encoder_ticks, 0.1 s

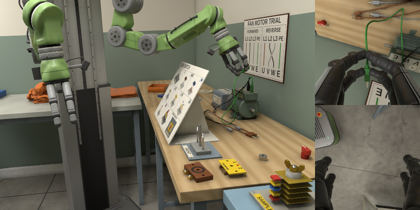R joints 10 -2 70 45 131 140 129, 560 -259 192, 8 6 -100, 98 -20 6, 126, tips 18 -74 147, 18 74 147, -18 74 147, -18 -74 147. L joints 29 -18 82 54 34 -107 -14, 541 457 239, 41 25 -88, -88 36 -31, 0, tips 19 1 146, 18 -7 147, -18 -10 145, -18 10 145. Torso joints 821. Base. Camera 1278 -419 381, -82 52 -24, 54 84 -4
2157,2024,2846,2559,3534,3637,3520,126,18,-74,147,18,74,147,-18,74,147,-18,-74,147,2383,1842,2979,2657,2429,826,1891,0,19,1,146,18,-7,147,-18,-10,145,-18,10,145,821,0,0,2048

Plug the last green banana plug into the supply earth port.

2157,2019,2850,2561,3533,3638,3519,126,18,-74,147,18,74,147,-18,74,147,-18,-74,147,2385,1838,2981,2660,2431,825,1890,0,19,-35,116,18,45,98,-18,37,104,-18,-38,104,821,0,0,2048
